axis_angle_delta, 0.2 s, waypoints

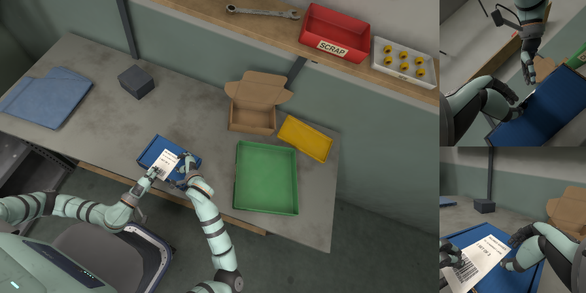R 505 -35 946, -4 60 -80, 95 26 14, 31, tips 11 18 104, 18 60 105, 4 62 105. L 427 13 928, 81 1 -59, -59 0 -81, 14, tips 12 -26 104, 16 -52 105, 4 -53 105. Base. Camera 277 -215 1757, 42 9 -90, 49 -86 15

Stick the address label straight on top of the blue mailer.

right position: 0.1 -1.5 -1.1; rotation: -0.31 0.95 -0.02 0.1; gripper: 3.0; thumb: 0.1 0.0 0.0; index: 0.0 0.0 0.0; middle: 0.0 -0.1 0.0
left position: -0.2 0.0 0.0; rotation: 0.04 -0.10 -0.99 0.7; gripper: 1.5; thumb: 0.0 0.1 -0.1; index: 0.1 -0.1 0.0; middle: 0.0 0.0 0.0
base: 0.0 0.0 0.0
